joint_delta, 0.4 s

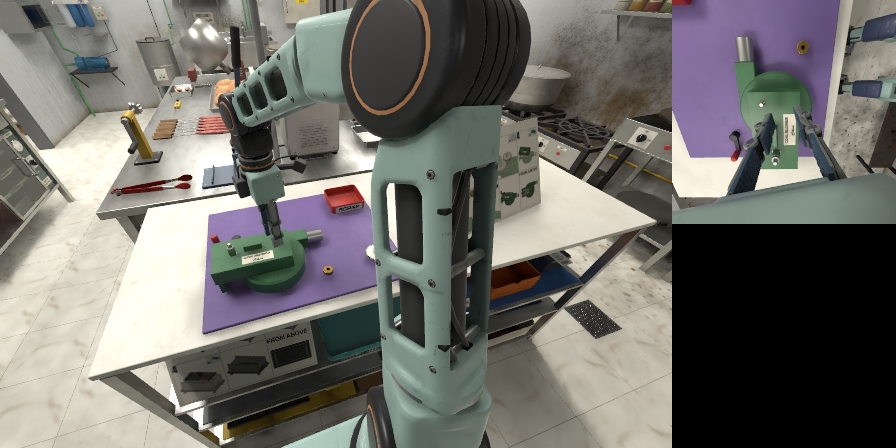R joints 13 19 32 99 -11 65 -81, 483 105 154, 0 -1 -100, -97 -24 0, 36. Torso joints 305. Base. Camera 0 108 589, 71 -24 -66, -31 -95 0

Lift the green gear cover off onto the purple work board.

R414555477440482506695500 B500500500
